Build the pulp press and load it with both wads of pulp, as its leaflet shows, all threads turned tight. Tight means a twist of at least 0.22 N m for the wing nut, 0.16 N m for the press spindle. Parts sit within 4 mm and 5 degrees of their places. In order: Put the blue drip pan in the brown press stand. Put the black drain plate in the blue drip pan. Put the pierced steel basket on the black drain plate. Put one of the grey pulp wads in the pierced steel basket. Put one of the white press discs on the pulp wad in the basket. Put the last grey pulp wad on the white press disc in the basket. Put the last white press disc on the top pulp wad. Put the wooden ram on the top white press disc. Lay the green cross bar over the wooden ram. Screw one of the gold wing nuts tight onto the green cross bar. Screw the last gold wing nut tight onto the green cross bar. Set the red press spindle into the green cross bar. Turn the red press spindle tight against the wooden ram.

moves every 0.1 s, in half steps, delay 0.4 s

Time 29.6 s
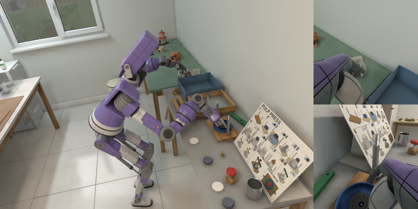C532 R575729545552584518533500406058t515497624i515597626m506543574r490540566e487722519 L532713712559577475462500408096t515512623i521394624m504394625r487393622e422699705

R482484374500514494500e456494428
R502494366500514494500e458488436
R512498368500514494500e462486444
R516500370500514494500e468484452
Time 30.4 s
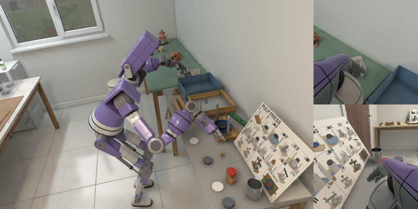C532 R564717499561579509516499401060t515496624i515598626m506543574r490540566e473719493 L532713712559577475462500408096t515512623i521394624m504394625r487393622e422699705

R516500372500514492500e494476476
R516500370500514492500
R516500370500514494500
R518502372500514494500
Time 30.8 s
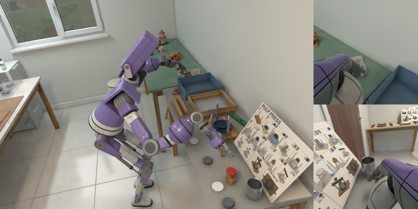C532 R568717471565576504507499400060t515496624i515598626m506543574r490540566e468715485 L532713712559577475462500408096t515512623i521394624m504394625r487393622e422699705

R516500382500512494500
R514500402500510494500
R510500432498508496500
R506502466498506498500
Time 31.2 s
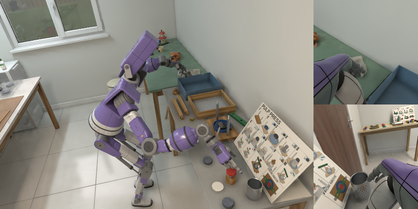C532 R571717444568573498497500400060t515496624i515598626m506543574r490540566e468710481 L532713712559577475462500408096t515512623i521394624m504394625r487393622e422699705

R502500490
hold
hold
R516520500
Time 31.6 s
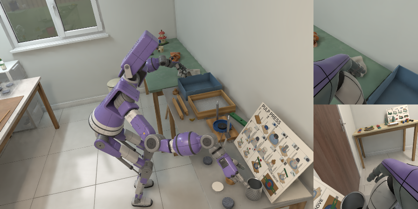C532 R573717425570571494491500400060t515496624i515598626m506543574r490540566e474703481 L532713712559577475462500408096t515512623i521394624m504394625r487393622e422699705

R532538500
R540548500
R538544500
R530536500
R522526500
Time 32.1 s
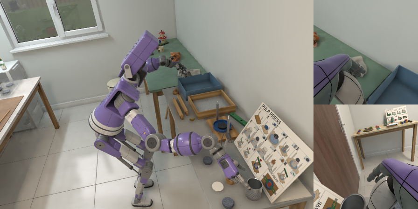C532 R574718425570571493490500401060t515496624i515598626m506543574r490540566e475703482 L532713712559577475462500408096t515512623i521394624m504394625r487393622e422699705

hold
R504504498
hold
hold
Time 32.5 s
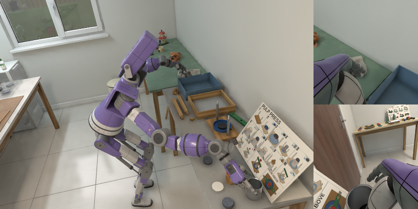C532 R582727425570571493490500400060t515496624i515598626m506543574r490540566e484699487 L532713712559577475462500408096t515512623i521394624m504394625r487393622e422699705

Rt500503500i500498500
Rt500505500i500496500
Rt500505500i500496500
Rt500505500i500496500
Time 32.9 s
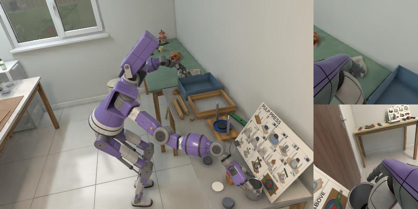C532 R584729424570571493490500401060t515496624i515598626m506543574r490540566e486698488 L532713712559577475462500408096t515512623i521394624m504394625r487393622e422699705

Rt500505500i500496500
Rt500505500i500496500
Rt500505500i500496500
Rt500505500i500496500
Rt500505500i500496500
Rt500499500i500496500
Rt500501500i500499500
Rt500509500i500492500m500500499r500500499
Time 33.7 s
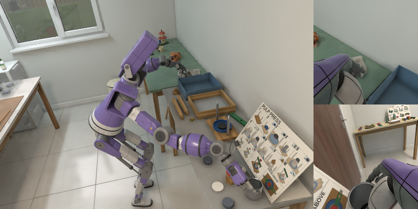C532 R584729424570571493490500401045t515506624i515589626m506543574r490540566e486698488 L532713712559577475462500408096t515512623i521394624m504394625r487393622e422699705

Rt501519499i501484499m500500497r500500497
Rt501524498i502479498
Rt501522498i502479498m500500497r500500497
Rt501523497i502478498m500500497r500500497
Rm500500497
Rm500500497r500500497
Rm500500497r500501497
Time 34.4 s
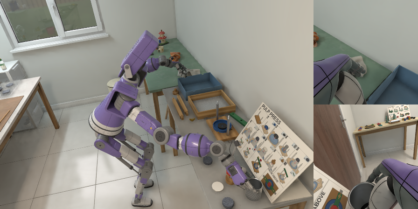C532 R584729424570571493490500401040t515509625i515585625m506543571r490540563e486698488 L532713712559577475462500408096t515512623i521394624m504394625r487393622e422699705

R500494502
R496466502500498500500m500500497r500501498
R492434506
R476408516500494498500t502522497m500501498r500501498e464504466
R462398532500490500500e450508458
R450392544500488500500e444506456
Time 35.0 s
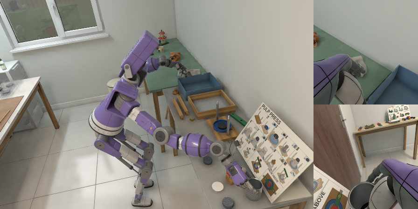C532 R584728425570571493490500401040t515510624i515586626m506544566r490541558e486698488 L532713712559577475462500408096t515512623i521394624m504394625r487393622e422699705

R448398556500486500500
R452410574500484500500
R458428590500484500500
R470454606502484502500
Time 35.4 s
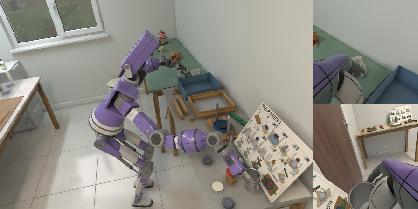C532 R579712428571570495493500400040t514510624i515586626m506544564r490542556e479699482 L532713712559577475462500408096t515512623i521394624m504394625r487393622e422699705

R480472616502484502500
R488488626502484500500e504518512
R492496626500486500500e510518518
R494502626500486502500e518518524
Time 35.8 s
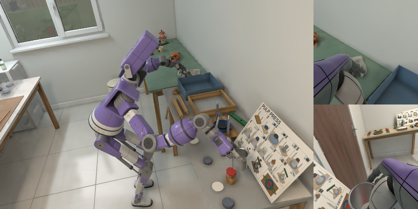C532 R569693443571570502503499400040t514510624i515586626m506545564r490542556e470700477 L532713712559577475462500408096t515512623i521394624m504394625r487393622e422699705

R494500630502486500500e526518530
R494500626502486500500t503522497m500501499r500501500e530516534
R494500628502486500500e536514540
R494498626500486500500
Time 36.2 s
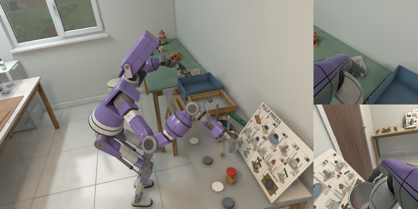C532 R566689468570570509513499401040t514510624i515586626m506545564r490542556e471704479 L532713712559577475462500408096t515512623i521394624m504394625r487393622e422699705

R494500628500486500500
R494500628500486502500
R494500630502486502500e544504558
R494500628502486500500e542500560
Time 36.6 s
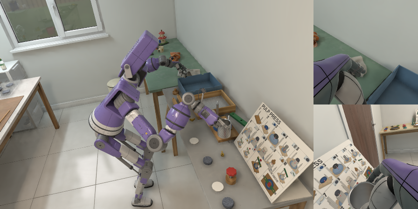C532 R564690495569570516523500403041t515510624i515586626m506545563r490543556e476708486 L532713712559577475462500408096t515512623i521394624m504394625r487393622e422699705

R496506624500486500500e538504564
R512530608500484500500e522516556
R532558590500482500500e504526542
R548586552500484500500e484534518
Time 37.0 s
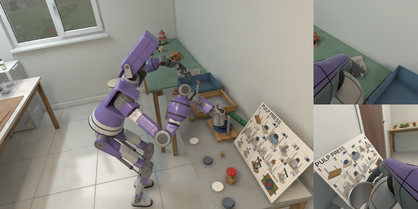C532 R563690522567571522532500405041t515510624i515586626m506545563r490543556e485710497 L532713712559577475462500407096t515512623i521394624m504394625r487393622e422699705

R556596518502486500500e472534500
R550586500502490500500e474528492
R538566496500492500500e480518494
R520534496e488510494
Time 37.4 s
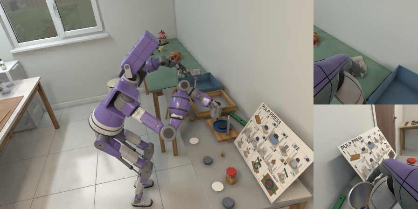C532 R566696545564571529542500409041t516510624i515586626m506545563r490543556e490713509 L532713712559577475462500407096t515512623i521394624m504394625r487393622e422699705

R508512496500498498500
hold
hold
hold
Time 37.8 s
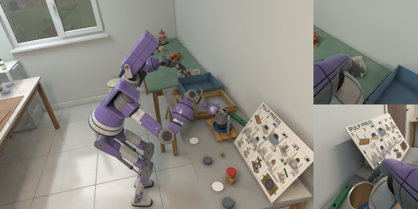C532 R576713548561571535549500413041t516510624i515586626m506545563r490543556e486718509 L532713712559577475462500408096t515512623i521394624m504394625r487393622e422699705

hold
R500516498
R500534498
R498538498
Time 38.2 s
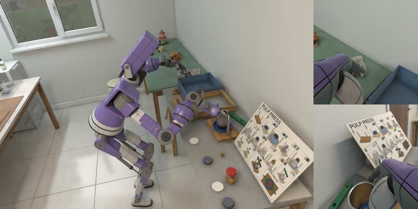C532 R577715547562571535550500413041t516510624i515586626m506545563r490543556e485719509 L532713712559577475462500408096t515512623i521394624m504394625r487393622e422699705

R498530498
R500514500
R500506500
hold
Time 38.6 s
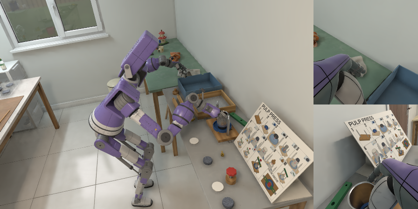C532 R577718547561571535550500413041t516510624i515586626m506545563r490543556e484720508 L532713712559577475462500408096t515512623i521394624m504394625r487393622e422699705

hold
Rt501511499i501488499
Rt499500500i500499500
Rt500499500i500501500
